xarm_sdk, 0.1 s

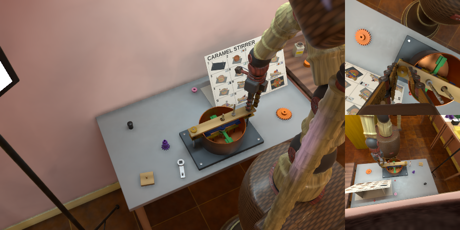R 402 -164 978, -1 0 -100, -27 96 0, 26. Camera -149 565 2067, 52 -31 -79, -59 -81 -7
arm.set_servo_cartesian([401.5, -163.9, 977.6, 179.9, -0.4, -164.0])
arm.set_gripper_position(168)

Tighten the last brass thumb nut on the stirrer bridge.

arm.set_servo_cartesian([403.9, -162.8, 977.1, 179.9, -0.5, -185.5])
arm.set_gripper_position(233)
